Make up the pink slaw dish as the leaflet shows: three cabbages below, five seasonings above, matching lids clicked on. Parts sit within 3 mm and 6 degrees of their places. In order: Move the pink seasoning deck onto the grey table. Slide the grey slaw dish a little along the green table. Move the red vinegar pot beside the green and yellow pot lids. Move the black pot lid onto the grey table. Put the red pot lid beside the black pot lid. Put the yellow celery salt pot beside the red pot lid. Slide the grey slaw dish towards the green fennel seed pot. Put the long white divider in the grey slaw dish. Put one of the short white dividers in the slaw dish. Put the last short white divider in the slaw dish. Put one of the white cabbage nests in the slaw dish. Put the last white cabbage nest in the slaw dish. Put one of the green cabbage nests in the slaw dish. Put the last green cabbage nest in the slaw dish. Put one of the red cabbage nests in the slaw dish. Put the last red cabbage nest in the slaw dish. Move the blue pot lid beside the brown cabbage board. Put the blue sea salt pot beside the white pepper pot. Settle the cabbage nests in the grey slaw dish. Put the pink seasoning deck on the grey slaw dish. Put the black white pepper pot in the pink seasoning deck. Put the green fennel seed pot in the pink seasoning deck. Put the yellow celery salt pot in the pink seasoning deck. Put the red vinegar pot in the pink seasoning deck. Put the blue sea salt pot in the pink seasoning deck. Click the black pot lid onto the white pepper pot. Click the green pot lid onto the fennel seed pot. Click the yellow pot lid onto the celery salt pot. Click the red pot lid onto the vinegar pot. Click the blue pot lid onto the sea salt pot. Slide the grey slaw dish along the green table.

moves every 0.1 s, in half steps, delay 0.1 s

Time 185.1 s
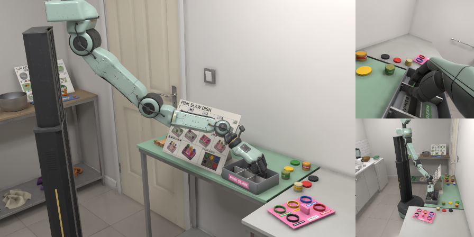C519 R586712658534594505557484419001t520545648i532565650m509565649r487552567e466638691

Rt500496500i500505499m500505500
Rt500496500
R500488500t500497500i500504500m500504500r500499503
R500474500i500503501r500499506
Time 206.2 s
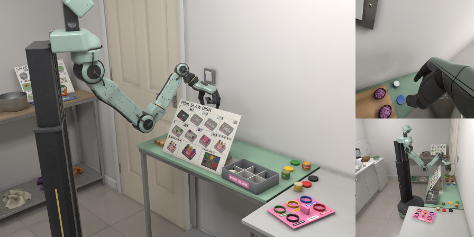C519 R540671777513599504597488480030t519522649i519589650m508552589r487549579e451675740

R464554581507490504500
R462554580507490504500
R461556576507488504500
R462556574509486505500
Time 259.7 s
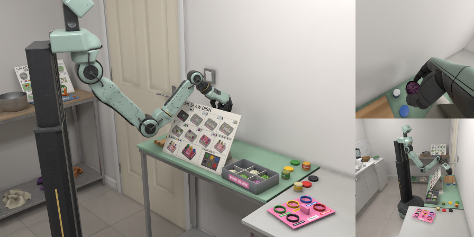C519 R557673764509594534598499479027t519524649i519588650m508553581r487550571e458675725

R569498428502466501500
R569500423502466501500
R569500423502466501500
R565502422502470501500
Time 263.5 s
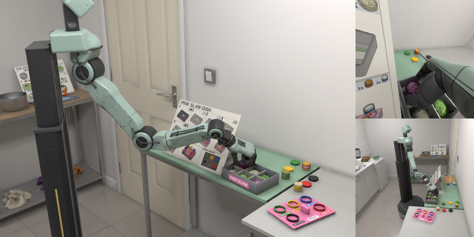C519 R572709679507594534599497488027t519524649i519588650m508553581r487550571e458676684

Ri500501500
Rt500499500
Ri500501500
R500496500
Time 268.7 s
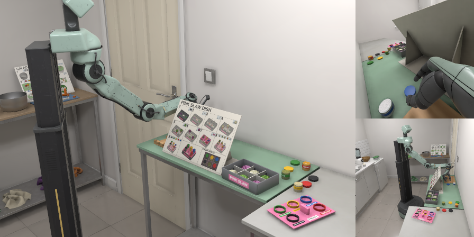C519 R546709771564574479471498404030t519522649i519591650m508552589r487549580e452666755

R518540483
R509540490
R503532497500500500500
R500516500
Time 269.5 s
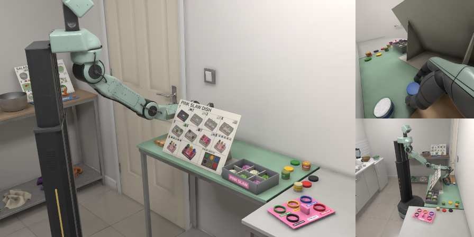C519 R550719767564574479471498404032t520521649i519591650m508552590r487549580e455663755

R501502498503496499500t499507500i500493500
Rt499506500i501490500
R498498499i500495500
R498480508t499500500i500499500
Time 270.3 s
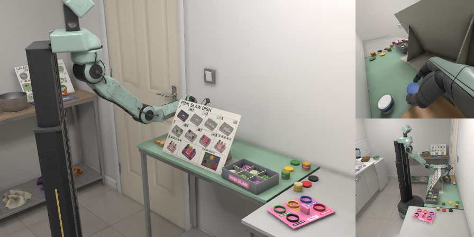C519 R545713773566574486479500402023t520527649i520585650m508552587r487549577e450668753

R419498562500474500500i500493499m500500496r500500497
R418502564498472499500m500500496r500500497
R417502562498472499500m500500496r500500497
R417502562500472500500t500505499i501495499m500500497r500501497
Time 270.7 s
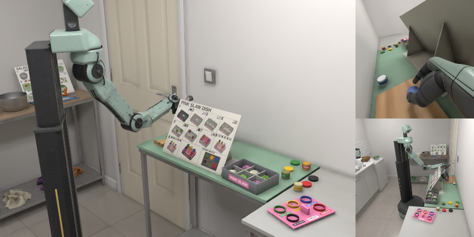C519 R527713788567574499499500400015t521532648i520580649m508552582r487549573e435679752

R422502559500474500500t499503499i500496499m500501497
R447506542500482500500t499496501i500503501m500500510r500499508
Rt499499500i500501500m500500509r500499508
R499504502t499497501i499504501m500500509r500499507
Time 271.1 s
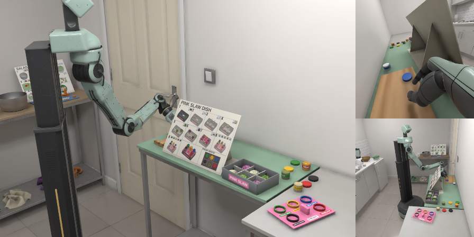C519 R513713799567574510515499401014t520533648i521579649m508552584r487548575e423684750

hold
Rr500500501
Ri500501500
R504496495499496504500t500496500i499504500
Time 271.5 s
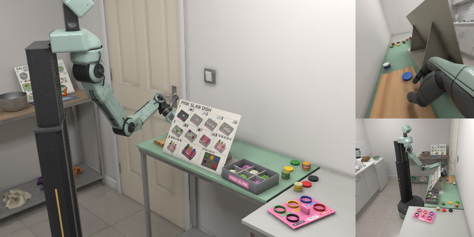C519 R513713799567574510515500401017t519531649i520581650m508552589r487548579e423684750

R510494489494488511500t500493500i499507500
R516490482490482518500t500490500i499510500
R520488477488480524500i500507500
R522488476488478525500
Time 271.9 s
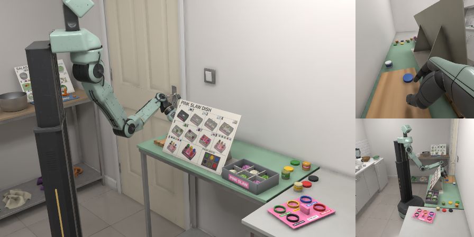C519 R515712796557581512525497403029t519523649i519590650m508552590r487548580e424685748

R522488478488476524500
R522488478488476524500
R522488476488478525500
R522486476488478525500
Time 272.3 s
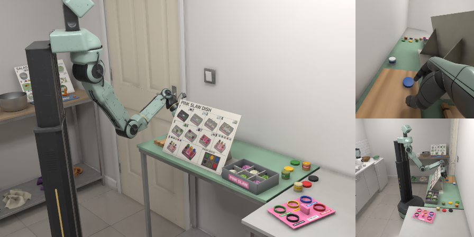C519 R519710791538592513543495410032t519521649i520592650m508552590r487548580e428685745

R522486478488476524500
R519490481489480520500
R516492484493484517500
R511494491494490511500
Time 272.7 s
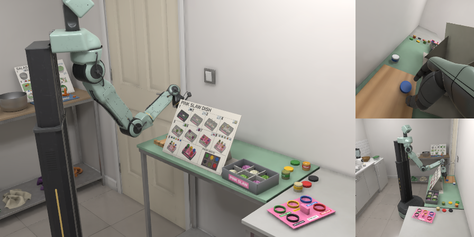C519 R523708786519598510558497419032t519521649i520592650m508552590r487548580e434683744

R505496497496496505500
hold
hold
hold
hold
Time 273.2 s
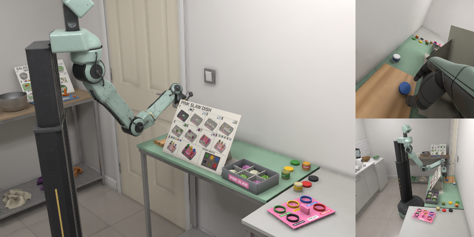C519 R524707785515599508561497421032t519521649i520592650m508552590r487548580e436682745

hold
R512510502504500501500
R524520504
R527528502504498501500
R518534502504498501500
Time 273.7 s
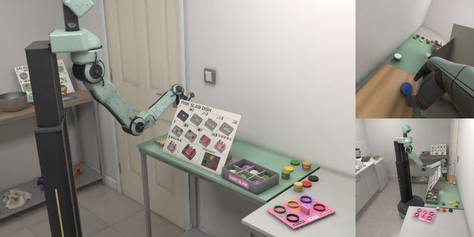C519 R526709786514598510561499421032t519521649i520592650m508552590r487548580e438681745

R510532503
R504526501
R500516500
hold
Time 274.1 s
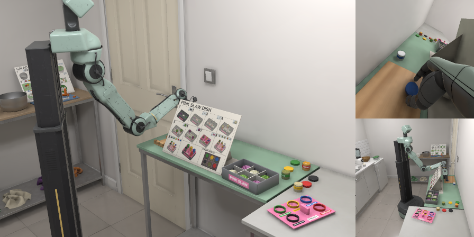C519 R529717786513598511562501421032t519521649i520592650m508552590r487548580e438681744

hold
Rt500503500i500498500
Rt500506500i500495500
Ri500491500
Rt500504500i500495500
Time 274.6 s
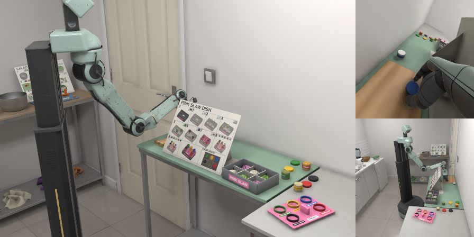C519 R529717786514598511562501421027t519525649i520588650m508552590r487548580e438681744

Rt500499500i500499500
Rt500503499i500497499m500500499r500500499
R497498501t500505499i500495499m500500496r500500497
R489492507500498500500r500500496
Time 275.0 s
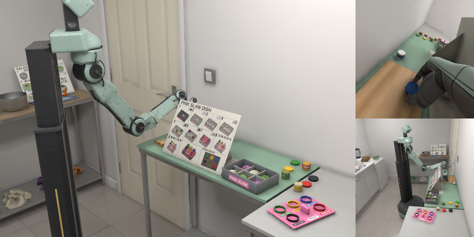C519 R529717786514598511562501421025t519525648i520586650m508552589r487548579e438681744

R481486515500494500500m500500496
R469490526500488500500t501505499m500500496r500500496
R457498535500484500500m500500496
R454500538500484500500i501495499m500500497r500501497
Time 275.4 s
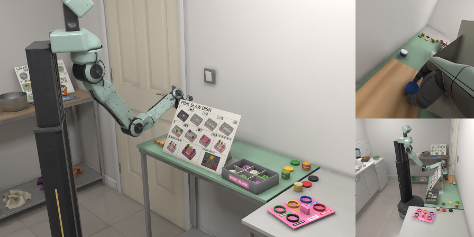C519 R523715791513598512567501426024t519526648i520585650m508552583r487548574e436682744

R456500538500486500500
R457502535499486502500m500501498r500501498
R460500533501486503500
R471506524502488501500
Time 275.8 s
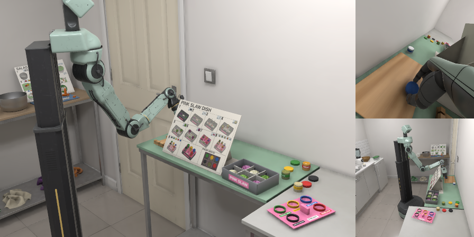C519 R514715799511598513575500434024t520526648i520585650m508553580r487549572e430684745

R484514512
R492510504
hold
R502500501
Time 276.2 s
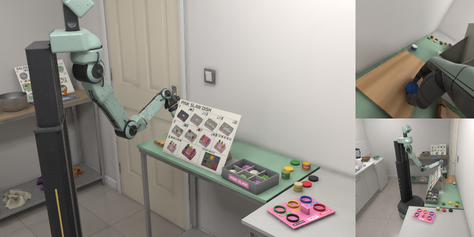C519 R510717802511598514577501437024t520526648i520585650m508553580r487549571e427685744

hold
Rt500504500i500497500r500501500
Rt500501500i500499500r500501500
R500498500t500499500i500501500r500499500
Rr500499500
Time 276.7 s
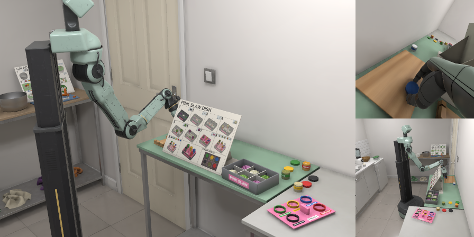C519 R510717802511598515577501437025t519526648i520585650m508553580r487550571e427685744

Rt500499500i500501500
Rt500499500i500501500
Rt500497500i500503500
Ri500504500m500500501r500500501
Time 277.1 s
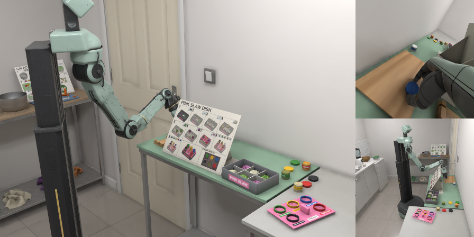C519 R510717802511598515577501437027t519524648i520587650m508553580r487549571e427685744

R500496500m500499505r500499504
R500476500i500502500m500500507r500499506
R503454499t500499500m500500507r500500506
R513444492502506494500i500501500r500500504
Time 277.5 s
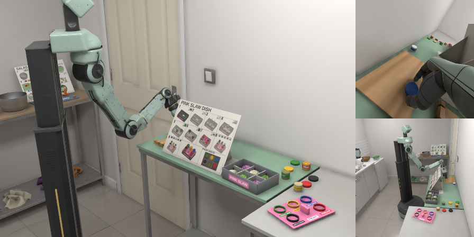C519 R510715802511598515577501437031t519522648i520591650m508552584r487548575e428685745

R528446484506514487500m500500503r500500503
R540468479510520482500
R547492477511524478500
R548502475510524476500
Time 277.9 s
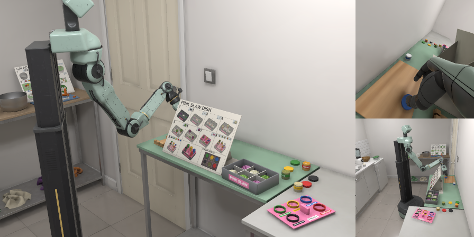C519 R517704799521596518571498430032t519521648i520591650m508553589r487548579e430684746

R547502477510524476500
R547504477512524476500
R549504478512524476500
R549504478512526476500
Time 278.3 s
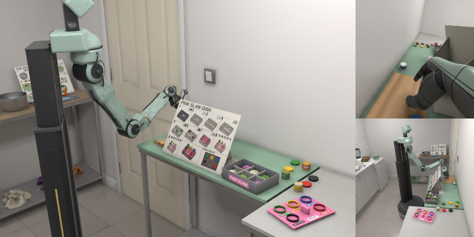C519 R528704794541589520556493417032t519521648i520592650m508553590r487548580e431684744

R549502478512526476500
R547504477510524476500
R547504477510524476500
R549504478512524476500
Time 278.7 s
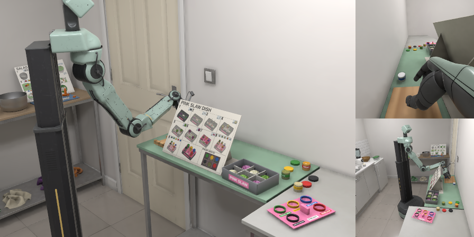C519 R540705788560578517537492407032t519521648i520592650m508553590r487548580e434683744

R551504479512524476500
R548506480512524476500
R547504479511524478500
R539502483508520482500
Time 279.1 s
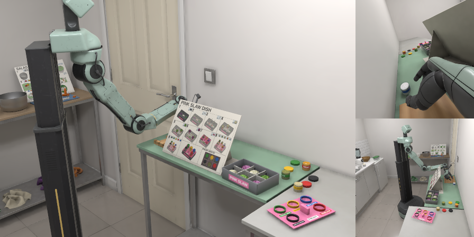C519 R552705783576565510517495402032t519521648i520592650m508553590r487548580e440679747

R529502488507514485500
R517500493504508493500
hold
hold
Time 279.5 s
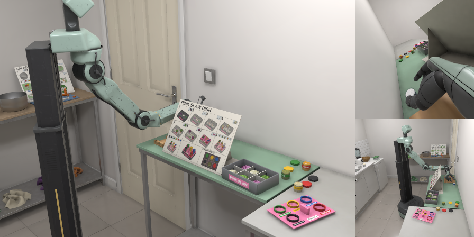C519 R559705780583556504506499400032t519521648i520592650m508553590r487548580e445674750

R498502499500500500500
hold
hold
hold
